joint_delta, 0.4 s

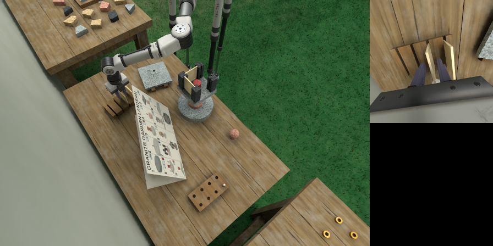R joints -25 88 100 78 -90 -79 59, 822 -141 82, 0 0 -100, -92 38 0, 29. Torso joints 630. Base. Camera 1306 448 1042, -42 -18 -89, -40 92 0

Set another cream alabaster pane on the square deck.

R500500500500500500500471
